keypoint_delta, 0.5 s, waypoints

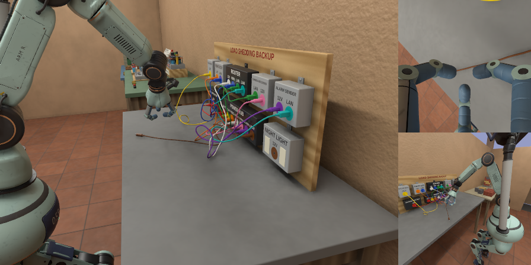R -171 316 1051, -9 83 55, 26 55 -79, 27, tips 0 -21 133, 18 11 133, -19 11 133. Base. Camera 424, -1 35 93, 100 4 0

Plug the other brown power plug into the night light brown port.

R500530527407490458433490488t500500500i500500500m499501500 B500500500
